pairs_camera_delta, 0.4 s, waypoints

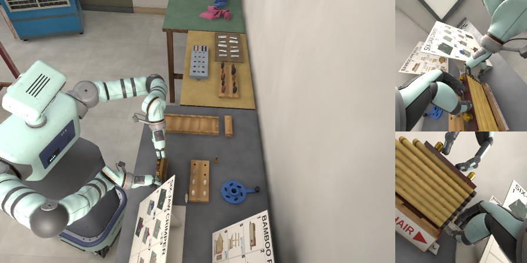R -165 222 1079, 46 48 75, 89 -24 -40, 12, tips 13 26 104, 19 51 106, 3 51 105. L -155 86 1061, -7 57 82, -31 -79 53, 21, tips 13 -22 105, 18 -56 105, 4 -56 105. Base. Camera 1063, 5 -62 -78

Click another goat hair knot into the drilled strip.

R: position x=-1 y=-1 z=-2 grip=+10 thumb thumb_x=+0 thumb_y=-4 thumb_z=+0 index index_x=-1 index_y=+6 index_z=+0 middle middle_x=+1 middle_y=+5 middle_z=+0 | L: position x=+0 y=+3 z=+3 rotation rx=+0.7 ry=-0.1 rz=+0.1 grip=+7 thumb thumb_x=+0 thumb_y=+0 thumb_z=+0 index index_x=+1 index_y=-14 index_z=+2 middle middle_x=+0 middle_y=+0 middle_z=+0
